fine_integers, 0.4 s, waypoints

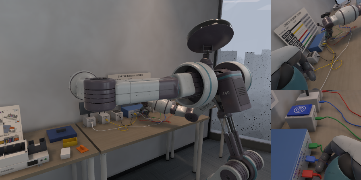R 907 -127 833, 60 20 -77, -8 -95 -31, 5, tips 25 40 133, 27 76 135, 8 54 93. L 595 493 1086, 14 -10 -98, -60 78 -17, 9, tips 24 -38 133, 26 -80 135, 9 -54 93. Base. Camera -509 935 1425, 81 -56 -18, -57 -82 0
90734,-12743,83343,-27091,2529,-8966,493,2456,4007,13321,2684,7644,13498,845,5436,9288,59465,49279,108641,-9852,28649,-2204,902,2426,-3757,13326,2623,-7962,13518,879,-5436,9283,0,0,0

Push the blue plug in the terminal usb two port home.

90809,-12763,83134,-27081,2513,-8965,563,2437,3931,13352,2655,7720,13509,844,5438,9300,59508,49247,108623,-9853,28654,-2200,907,2439,-3702,13346,2567,-7999,13504,880,-5437,9293,1,4,1
